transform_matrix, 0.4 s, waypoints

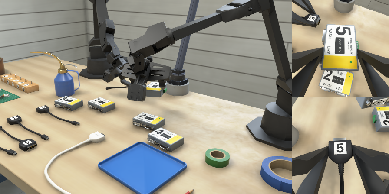R 198 -27 918, -18 69 -71, 97 25 1, 39. L 267 108 967, -62 -25 -74, -42 91 4, 59. Camera 915 710 1278, -66 -65 -37, -70 71 0
right matrix: -0.183 0.967 -0.176 0.198 0.681 0.254 0.687 -0.027 0.709 0.005 -0.705 0.918; gripper: 0.039
left matrix: -0.667 -0.415 -0.619 0.267 -0.334 0.909 -0.250 0.108 0.666 0.040 -0.745 0.967; gripper: 0.059

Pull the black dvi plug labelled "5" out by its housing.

right matrix: -0.197 0.964 -0.178 0.188 0.695 0.265 0.669 -0.024 0.692 0.008 -0.722 0.871; gripper: 0.035
left matrix: -0.564 -0.636 -0.527 0.320 -0.493 0.771 -0.403 0.155 0.663 0.032 -0.748 0.965; gripper: 0.055
